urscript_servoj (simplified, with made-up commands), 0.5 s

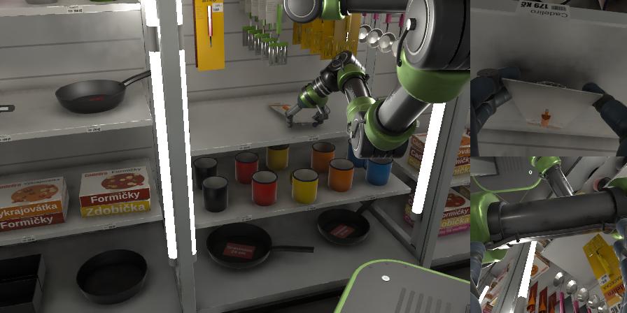R joints -2 78 129 -1 113 1, 264 -216 1059, 0 0 -100, 100 0 0, 126, tips 0 -75 146, 12 74 147, -12 74 147. L joints -62 38 67 -46 -89 -68, 495 -339 582, 35 -36 -87, 71 71 -1, 65, tips 0 43 145, 12 -36 146, -12 -43 146. Torso joints 259. Camera 49 881 1108, 44 -78 -45, -87 -49 -1
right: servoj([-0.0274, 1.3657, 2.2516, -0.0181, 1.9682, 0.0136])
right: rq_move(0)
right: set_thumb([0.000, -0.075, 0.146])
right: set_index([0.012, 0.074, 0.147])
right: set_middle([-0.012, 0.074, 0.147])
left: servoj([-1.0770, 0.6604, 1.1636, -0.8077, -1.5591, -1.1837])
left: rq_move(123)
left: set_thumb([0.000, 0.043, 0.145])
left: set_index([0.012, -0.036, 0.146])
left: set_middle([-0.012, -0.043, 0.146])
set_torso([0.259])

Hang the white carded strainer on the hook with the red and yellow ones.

right: servoj([-0.0287, 1.3668, 2.2517, -0.0189, 1.9673, 0.0146])
left: servoj([-1.0815, 0.5571, 1.3948, -0.8193, -1.6337, -1.2467])
left: rq_move(158)
left: set_thumb([0.000, 0.020, 0.141])
left: set_index([0.012, -0.014, 0.142])
left: set_middle([-0.012, -0.021, 0.143])
